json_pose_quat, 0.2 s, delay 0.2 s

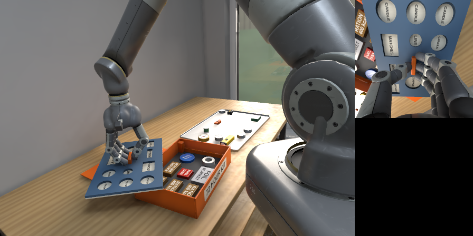R 386 -434 127, 0 -1 -100, 99 -11 0, 6, tips 0 -16 175, 30 12 177, 0 14 178, -30 11 178. Base. Camera 315 243 484, -13 -93 -35, -98 18 -9
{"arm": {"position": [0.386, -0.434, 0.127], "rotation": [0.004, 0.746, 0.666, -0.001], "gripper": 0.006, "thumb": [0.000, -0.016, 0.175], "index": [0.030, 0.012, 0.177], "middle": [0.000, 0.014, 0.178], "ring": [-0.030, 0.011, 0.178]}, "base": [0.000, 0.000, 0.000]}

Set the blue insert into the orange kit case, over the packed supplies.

{"arm": {"position": [0.290, -0.432, 0.134], "rotation": [-0.001, 0.834, 0.551, 0.001], "gripper": 0.000, "thumb": [0.000, 0.003, 0.166], "index": [0.030, 0.003, 0.174], "middle": [0.000, 0.003, 0.174], "ring": [-0.030, 0.001, 0.173]}}
